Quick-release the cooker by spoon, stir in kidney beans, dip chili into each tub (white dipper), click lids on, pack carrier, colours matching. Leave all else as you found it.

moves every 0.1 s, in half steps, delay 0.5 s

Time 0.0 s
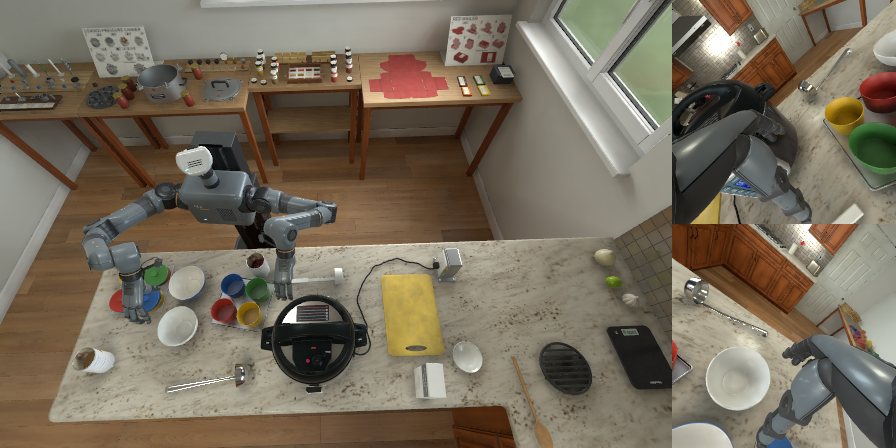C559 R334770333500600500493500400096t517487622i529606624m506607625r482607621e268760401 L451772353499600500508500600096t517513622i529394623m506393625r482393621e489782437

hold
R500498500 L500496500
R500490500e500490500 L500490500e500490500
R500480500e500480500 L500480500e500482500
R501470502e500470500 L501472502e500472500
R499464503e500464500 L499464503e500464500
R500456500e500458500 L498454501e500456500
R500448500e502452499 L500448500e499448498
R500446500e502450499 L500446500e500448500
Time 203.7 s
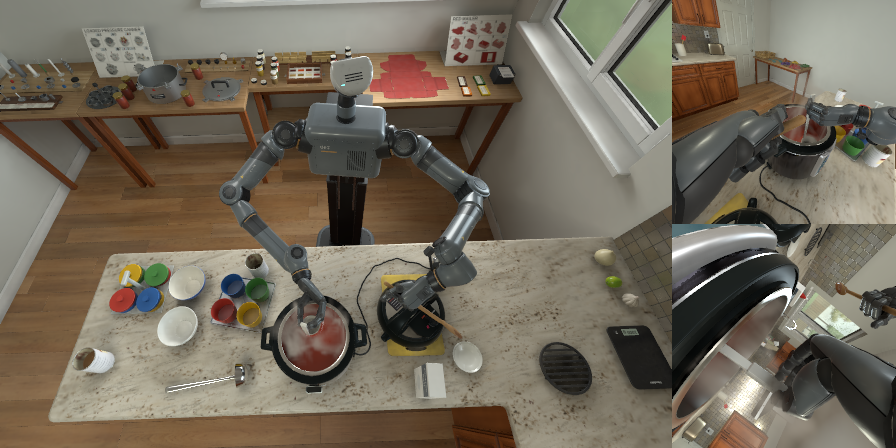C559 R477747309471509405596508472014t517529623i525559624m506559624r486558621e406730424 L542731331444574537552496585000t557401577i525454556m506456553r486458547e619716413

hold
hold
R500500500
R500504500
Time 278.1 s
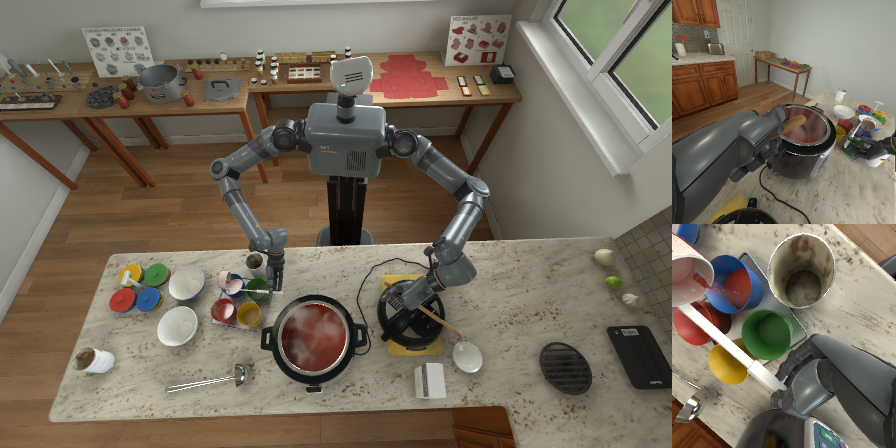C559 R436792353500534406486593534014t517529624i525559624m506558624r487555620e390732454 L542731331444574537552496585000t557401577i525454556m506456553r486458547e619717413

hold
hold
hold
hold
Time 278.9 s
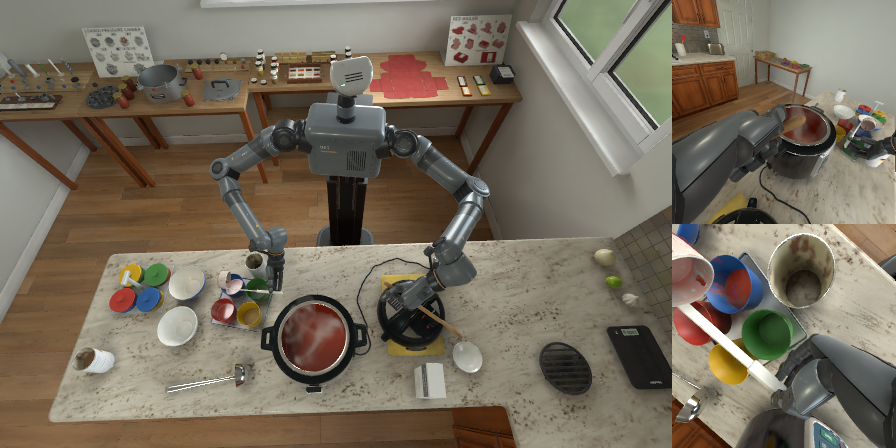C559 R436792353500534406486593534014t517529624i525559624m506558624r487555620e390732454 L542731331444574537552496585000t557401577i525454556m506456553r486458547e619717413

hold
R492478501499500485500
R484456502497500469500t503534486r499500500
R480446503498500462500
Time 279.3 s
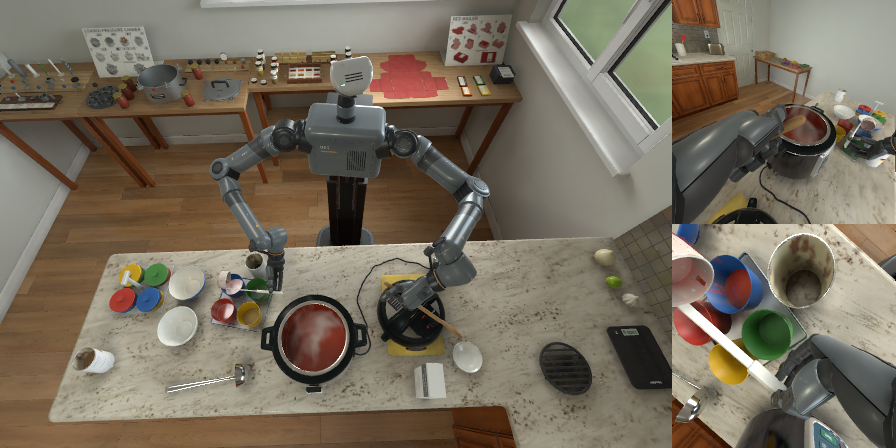C559 R436792353500534406486593534014t517529624i525559624m506558624r487555620e390732454 L542731331444574537552496585000t557401577i525454556m506456553r486458547e619717413

R480446503498500462500
R479444501496500461500
R481446501496498461500
R483446500497498463500
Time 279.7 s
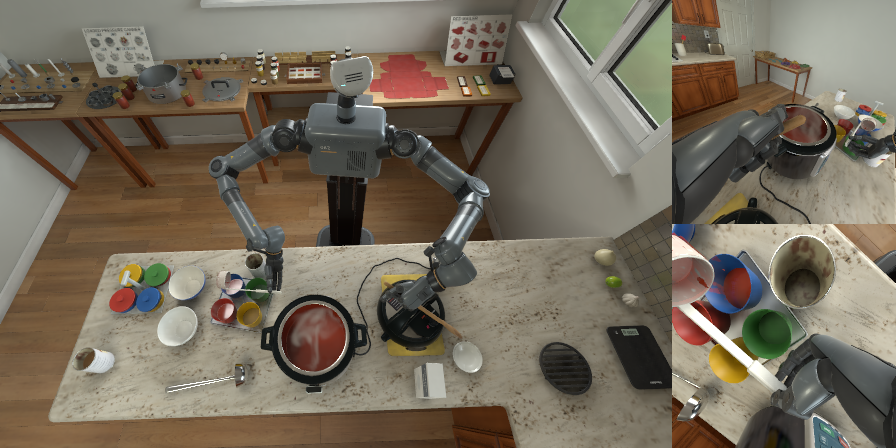C559 R435789353502534406493594534014t517529624i525559624m506558624r487556620e390731455 L542732331444574537552496585000t557401577i525454556m506456553r486458547e619717413

R485444495497500465500e496494534
R499440481495502465500
R516436464494504468500
R531430447495506470500
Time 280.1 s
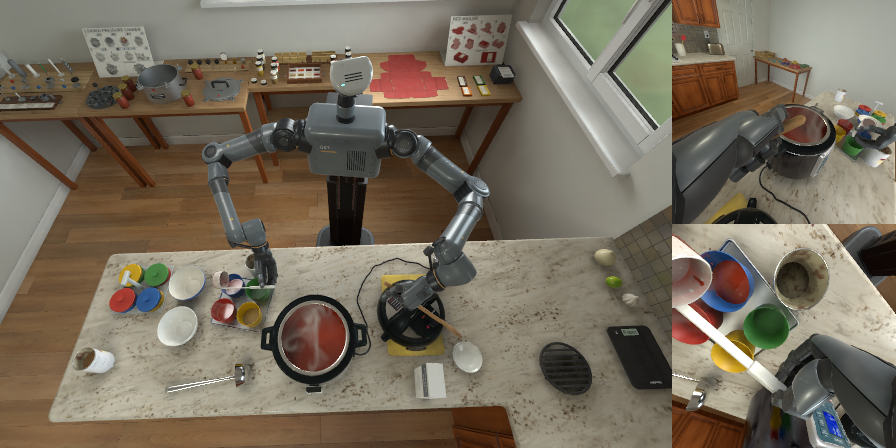C559 R432777354511530405521592532014t517529624i525559624m506559624r487556620e385722464 L542731331444574537552496585000t557401577i525454556m506456553r486458547e619717413

R542426437496508472500
R548426435496508472500
R549424437496508472500
R548422439496508472500
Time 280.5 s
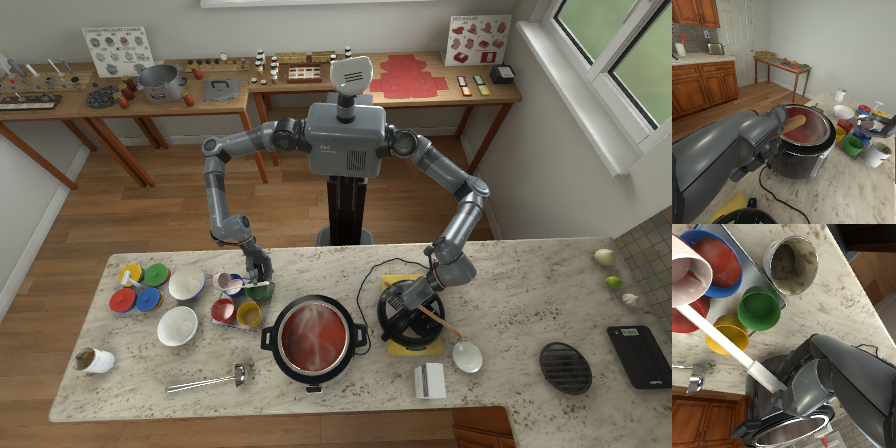C559 R430764351518524405545584530014t517529624i525559624m506559624r487556620e384720469 L542731331444574537552496585000t557401577i525454556m506456553r486458547e619717413

R549420443498508473500
R550420447502508471500
R551418449504510471500
R554418452506510470500
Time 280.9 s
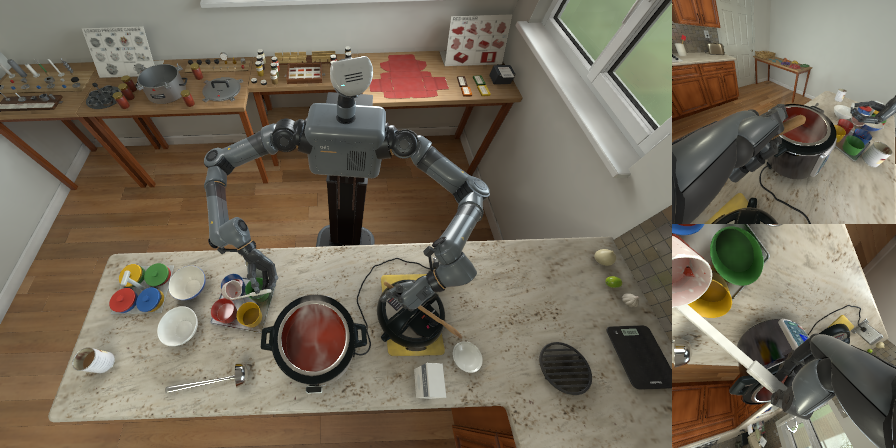C559 R439748338517518403564573524014t517529624i525559624m506559624r487556620e386725459 L542732331444574537552496585000t557401577i525454556m506456553r486458547e619717413

R558416455506510472500
R561424453504510471500
R564436450499510470500
R571454443496510472500
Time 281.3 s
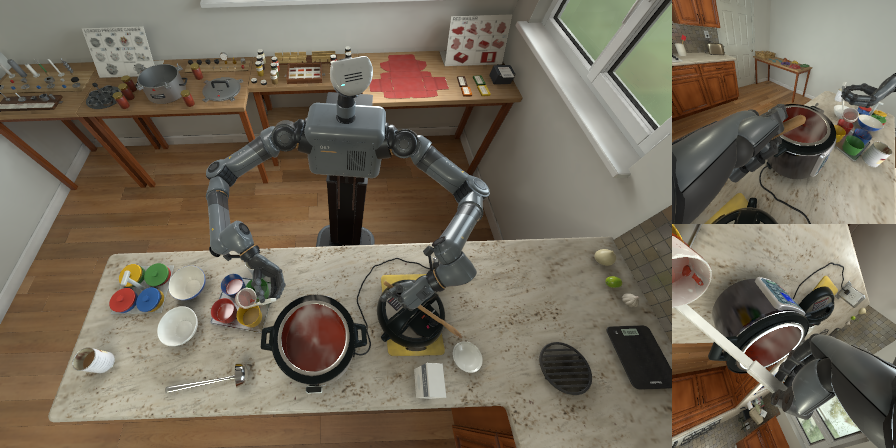C559 R449731325514515402579558520014t517529624i525559624m506559624r487556620e391726445 L542731331445574537552496585000t557401577i525454556m506456553r486458547e619716413

R577466437493512471500
R580476433489512470500
R577484437488510473500
R550492462492506484500
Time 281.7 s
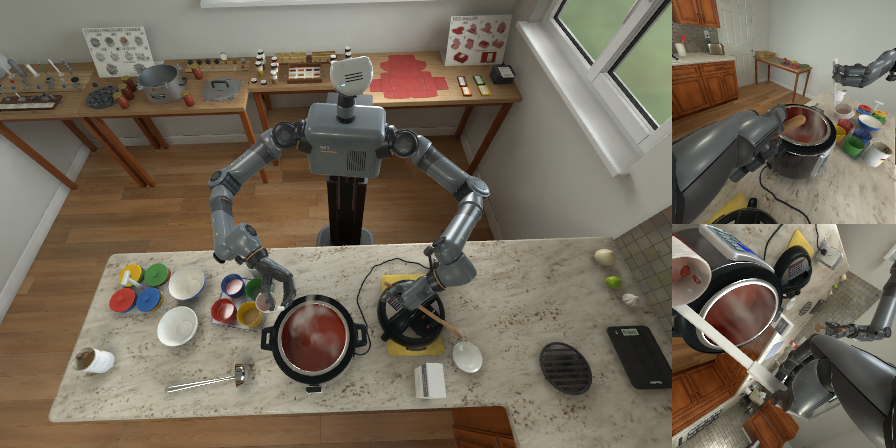C559 R462714314509516402591538515014t516529623i525559624m506559624r487556620e398723430 L542731331445574537552496585000t557401577i525454556m506456553r486458547e619716413

R517498489
hold
hold
hold
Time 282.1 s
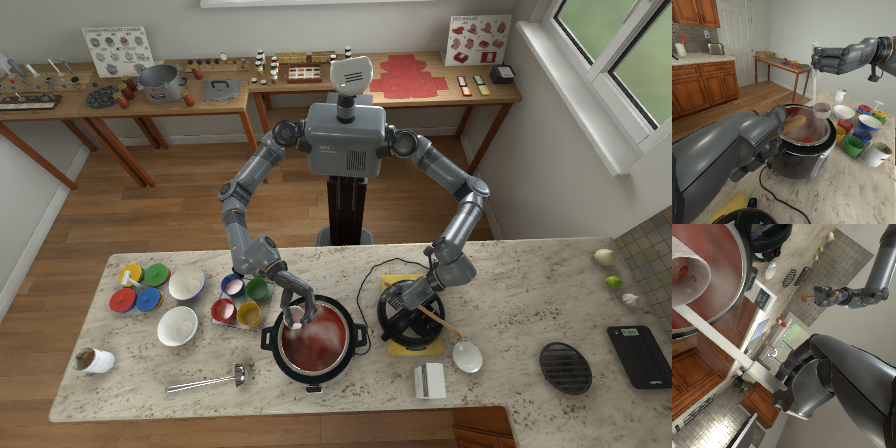C559 R478707300504509400598518506014t516529623i525559624m506559624r487556620e409723417 L542731331445574537552496585000t557401577i525454556m506456553r486458547e619716413

hold
R503502497
R501502497
R497500499499500498500
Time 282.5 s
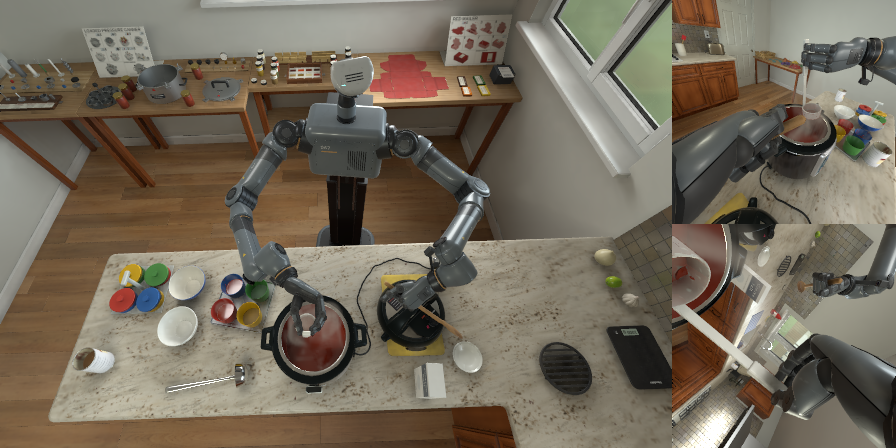C559 R482706297503506400599513503014t516529623i525559624m506559624r487556621e415725413 L542731331444574537552496585000t557401577i525454556m506456553r486458547e619716413

hold
hold
R501500502
hold
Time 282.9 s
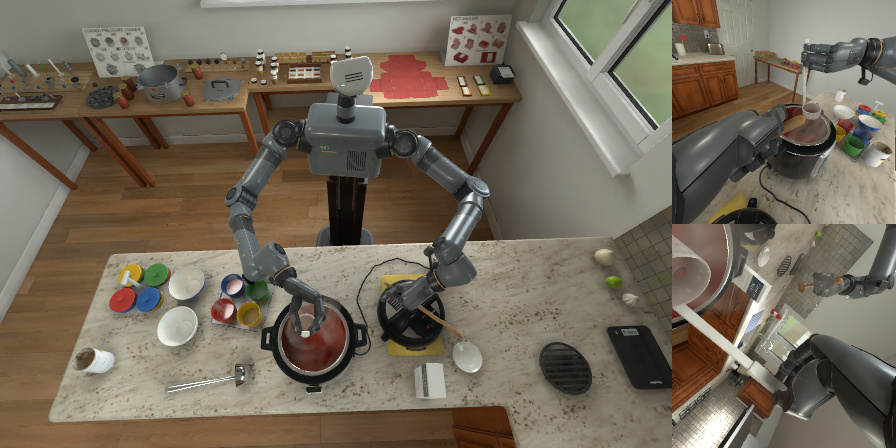C559 R482707297503506400599513503014t516529623i525559624m506559624r487556621e415725414 L542732331444574537552496585000t557401577i525454556m506456553r486458547e619717413

hold
hold
R504538494508500505500
R510578486516500509500t505534486r499499500
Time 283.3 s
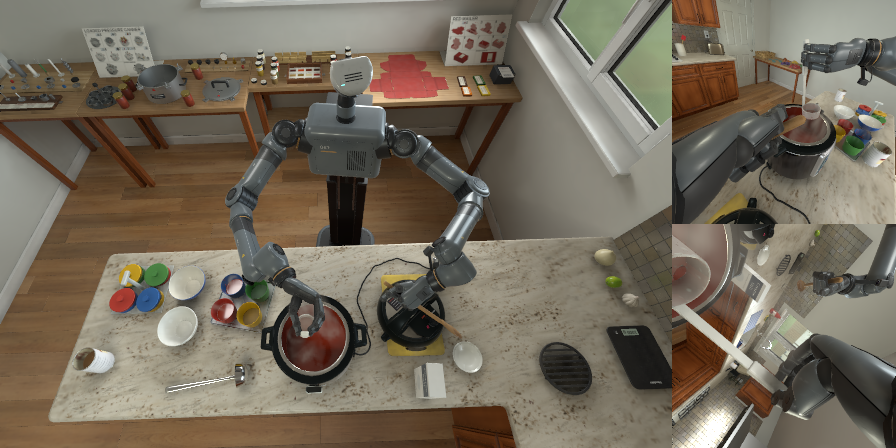C559 R481706297503506400599512503014t516529623i525559624m506559624r487556621e415725414 L542731331444574537552496585000t557401577i525454556m506456553r486458547e619717413

R514596480519500510500r499499500
R514594482518500513500
R511592485517500511500
R509586490514500510500
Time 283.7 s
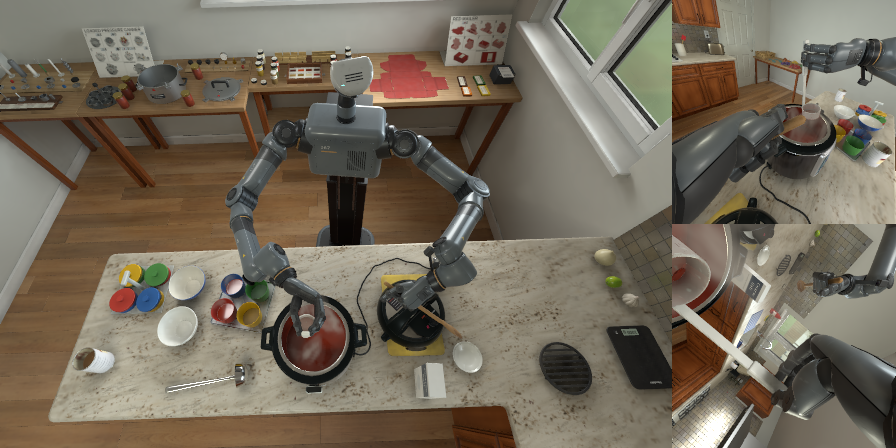C559 R482707297503506400599513503014t516529623i525559624m506559624r487556621e415725414 L542731331444574537552496585000t557401577i525454556m506456553r486458547e619717413

R502578499508500505500
R495568508503500503500
R492564514i498478489r499500500
R493558511
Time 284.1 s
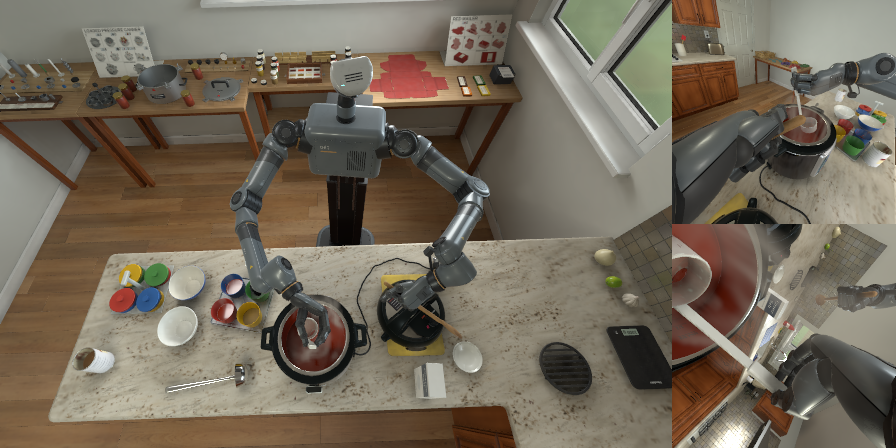C559 R484728293501520402598521506014t517529624i525559624m506559624r487556620e419727412 L542732331444574537552496585000t557401577i525454556m506456553r486458547e619717413

R497548508
R500536504
R501518502
hold
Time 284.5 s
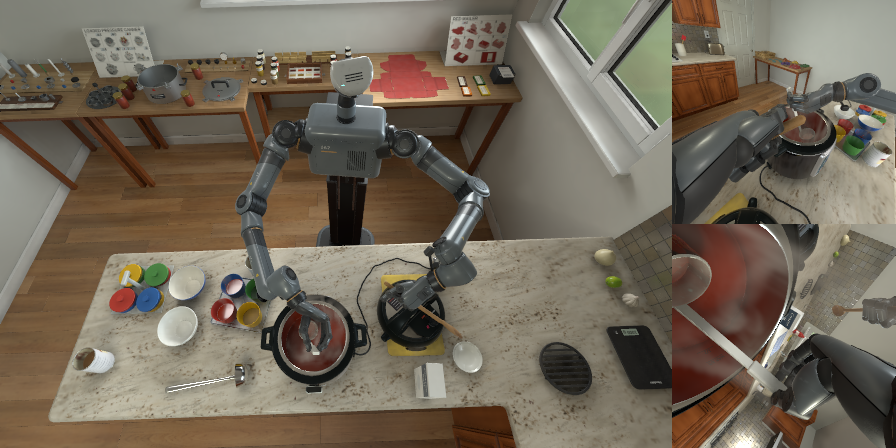C559 R484745293501525403597524507014t517529624i525559624m506559624r487556620e423732412 L542731331444574537552496585000t557401577i525454556m506456553r486458547e619716413

R497498503499500498500
R496496506497500499500
R494496507497500497500
R495496508495500498500
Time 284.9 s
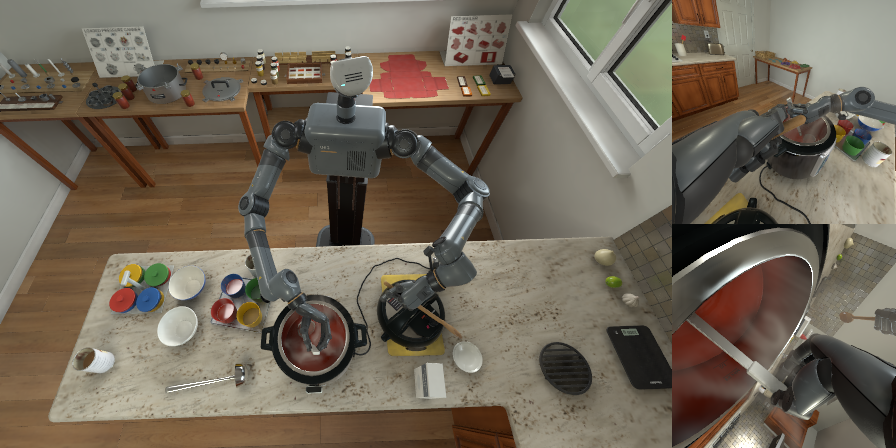C559 R484754294501525403597524507014t516528624i525558624m506559624r487557620e423737415 L542731331444574537552496585000t557401577i525454556m506456553r486458547e619716413

R495496510494500496500i498479490r499500500
R493496511494500496500
R492496514492500495500r499500500
R490494514490500495500r499500501
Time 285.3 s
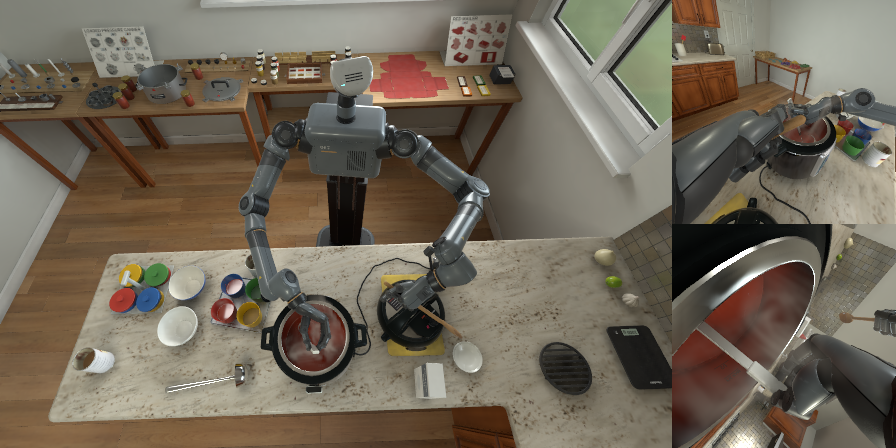C559 R483754294501524403597523506014t516528624i525558624m506559624r487556620e423738416 L542731331444574537552496585000t557401577i525454556m506456553r486458547e619717413

R489496517489500493500r499500501
R489494517491500493500r499500500
R493474511494500496500r499499500
R498450501
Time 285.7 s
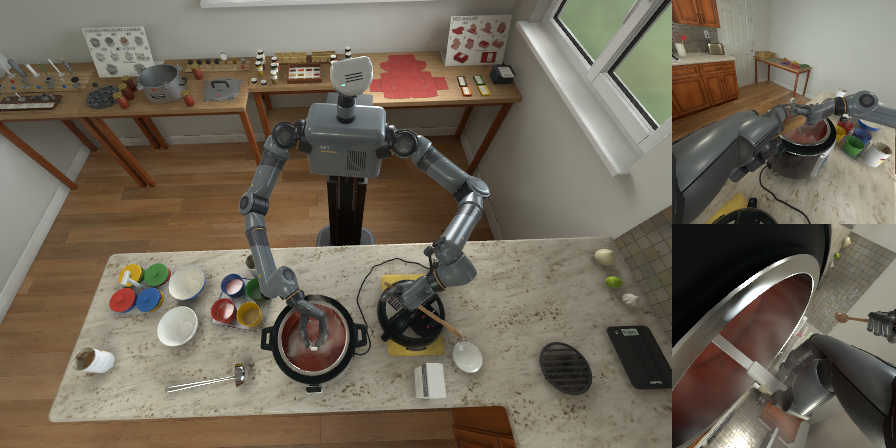C559 R482753297502520402598520506014t516528624i525558624m506559624r487557620e422741419 L542731331444574537552496585000t557401577i525454556m506456553r486458547e619717413

R505428490503502503500t505535486r499500500e480450471
R512414481507500506500r499500500e484432459
R516402475508500505500
R517400472510500505500r499501501
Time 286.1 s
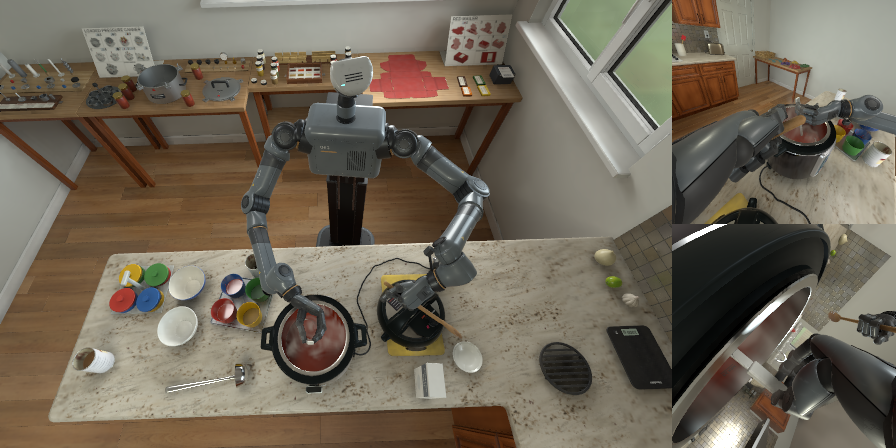C559 R480751300502513401599516504014t516528624i525558624m506559624r487557620e421747424 L542731331444574537552496585000t557401577i525454556m506456553r486458547e619717413

R519398471511500507500
R519404471511500507500
R518416474508500505500r499500501
R514434482r499500500
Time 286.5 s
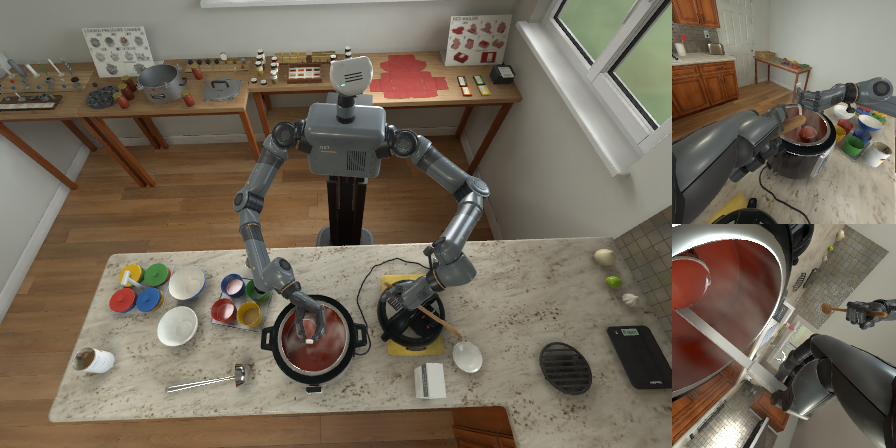C559 R481736297502515401598518504014t517528624i525558624m506558624r487556620e418738419 L542731331444574537552496585000t557401577i525454556m506456553r486458547e619716413

R501452502492500495500r499499500
R487468522480500486500
R473482536472500483500r499500500
R469488542470500482500
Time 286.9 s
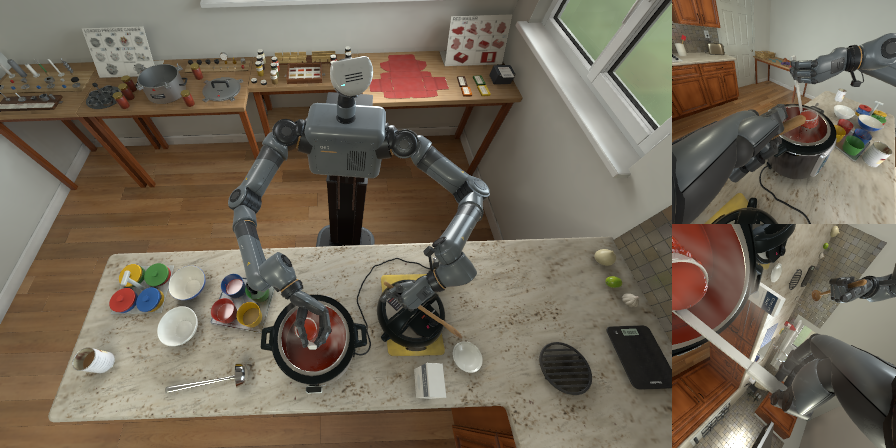C559 R485715291501522402597522506014t517528624i525558624m506558624r487556620e421720408 L542731331444574537552496585000t557401577i525454556m506456553r486458547e619716413

R472496545470500482500
R475500542472500483500
R486502525481500490500
R495500508
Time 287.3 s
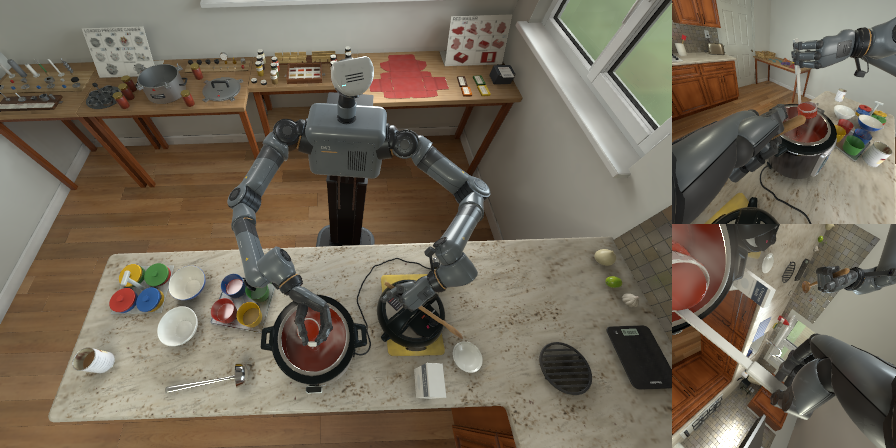C559 R485706292502514401598517504014t517528624i525558624m506558624r487556621e421717407 L542732331444574537552496585000t557401577i525454556m506456553r486458547e619717413

hold
hold
hold
hold
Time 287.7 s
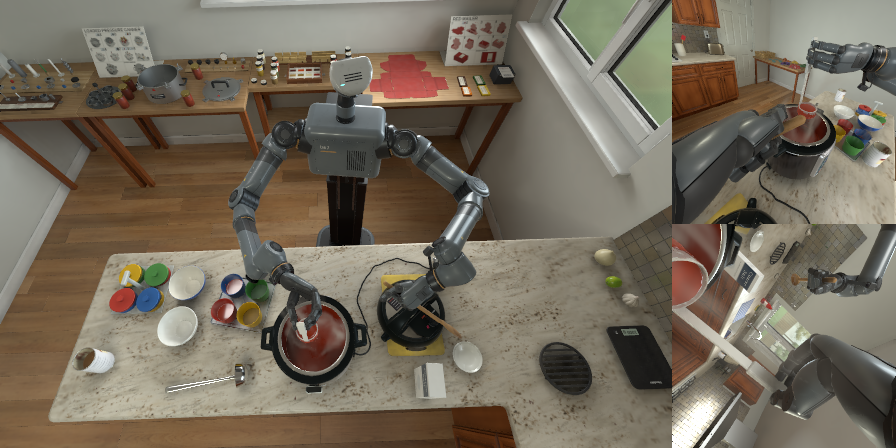C559 R479705301502493400600505502014t517528624i525558624m506558624r487557620e415733418 L542731331445574537552496585000t557401577i525454556m506456553r486458547e619717413

hold
hold
hold
hold
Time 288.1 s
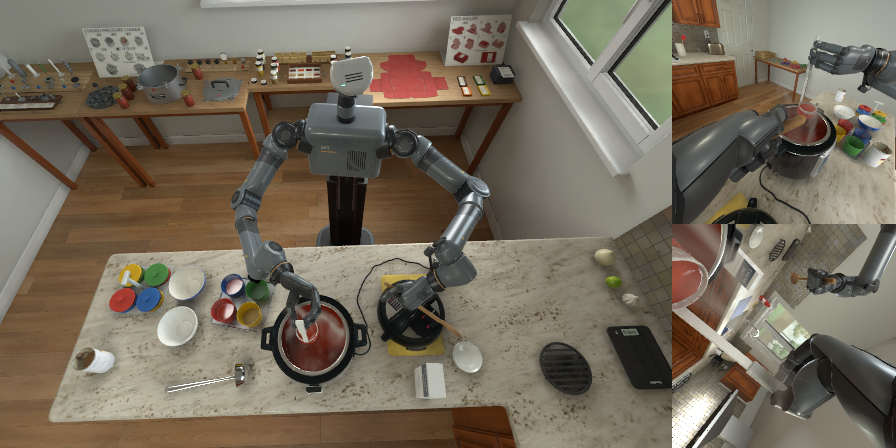C559 R479704301502491400600504502014t517528624i525558624m506558624r487557620e416736419 L542731331444574537552496585000t557401577i525454556m506456553r486458547e619717413

hold
hold
hold
hold
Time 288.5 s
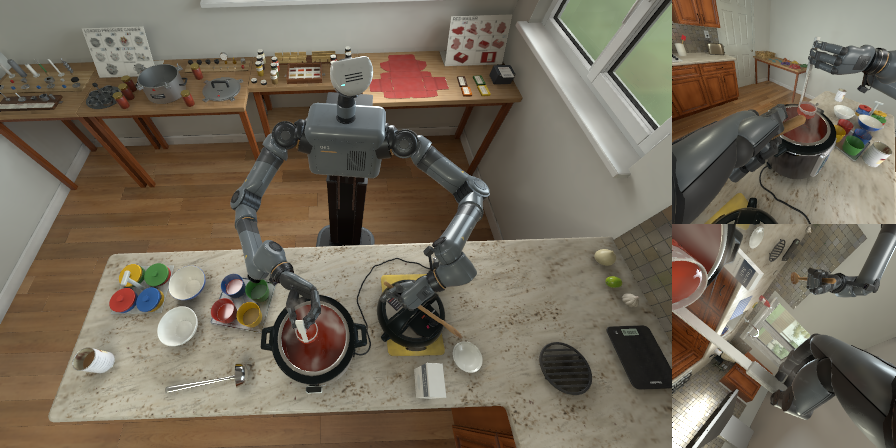C559 R479704301502491400600504502014t517528624i525558624m506558624r487557620e416736419 L542731331444574537552496585000t557401577i525454556m506456553r486458547e619717413

hold
hold
hold
hold
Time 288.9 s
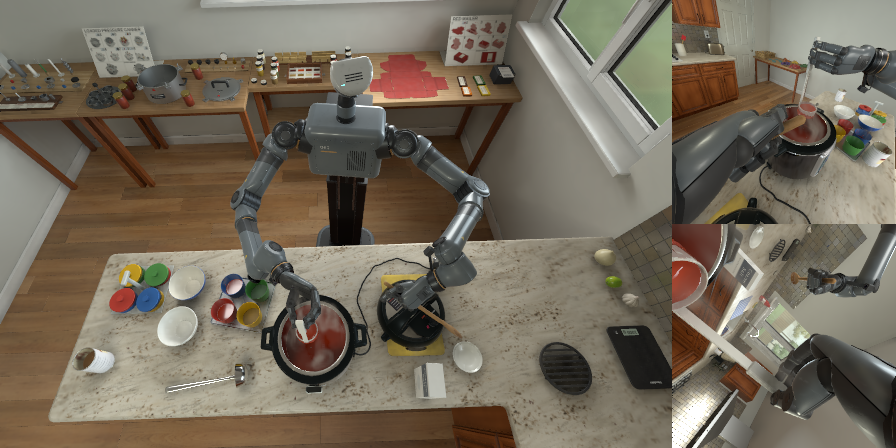C559 R479704301502491400600504502014t517528624i525558624m506558624r487557620e416736419 L542731331444574537552496585000t557401577i525454556m506456553r486458547e619716413

hold
hold
hold
hold
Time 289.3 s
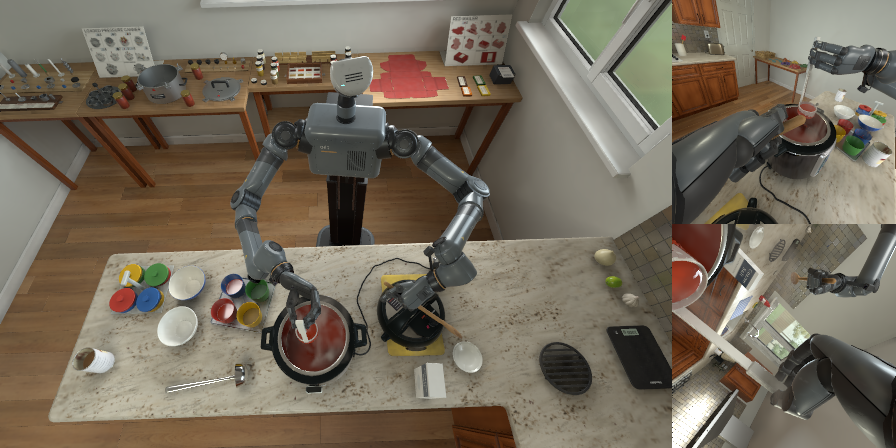C559 R479704301502491400600504502014t517528624i525558624m506558624r487557620e416736419 L542731331444574537552496585000t557401577i525454556m506456553r486458547e619716413

hold
hold
hold
hold
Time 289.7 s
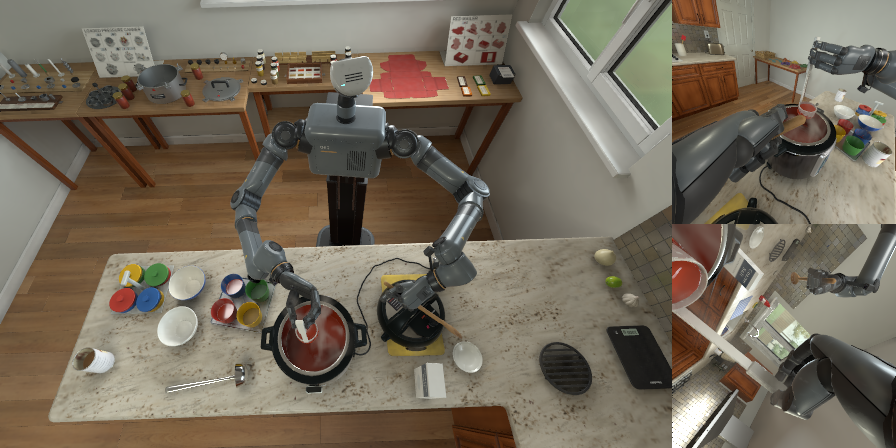C559 R479704301502491400600504502014t517528624i525558624m506558624r487557620e416736419 L542731331444574537552496585000t557401577i525454556m506456553r486458547e619716413

hold
hold
hold
hold
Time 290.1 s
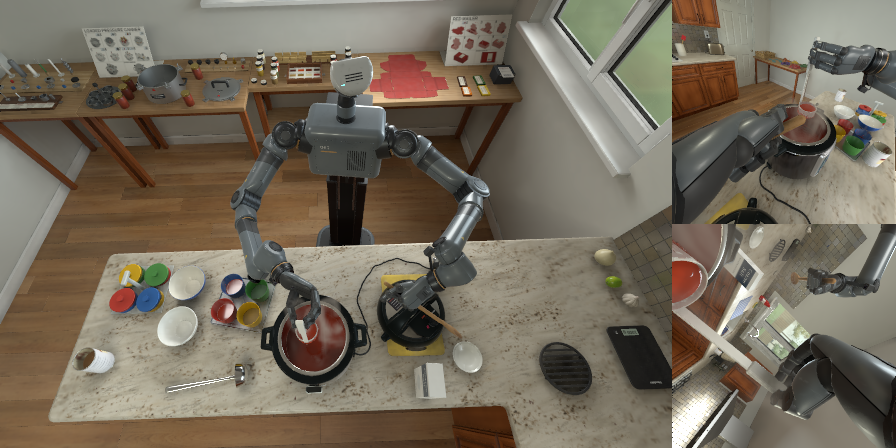C559 R479704301502491400600504502014t517528624i525558624m506558624r487557620e416736419 L542731331444574537552496585000t557401577i525454556m506456553r486458547e619717413

hold
hold
Rm500488494r499500500
Rr499500500
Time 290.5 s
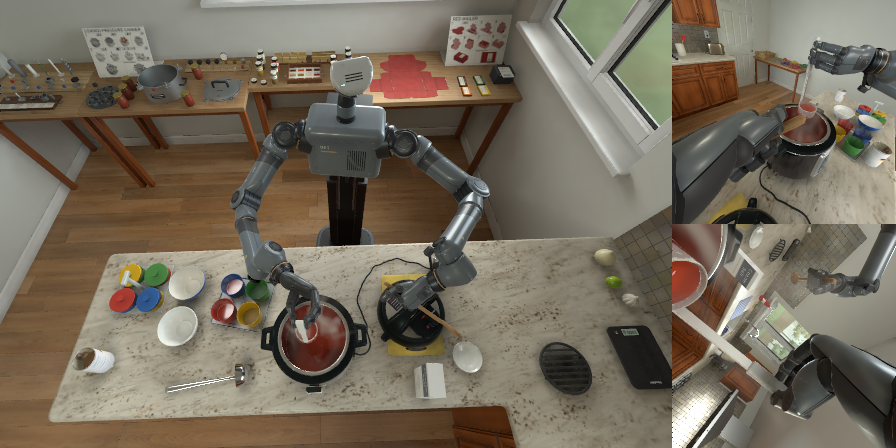C559 R479704301502491400600504502014t517528624i525558624m506558624r487557620e416736419 L542731331444574537552496585000t557401577i525454556m506456553r486458547e619717413

Rr499499500
Rr499500500
Rr499499500
Rt505536485r499499500
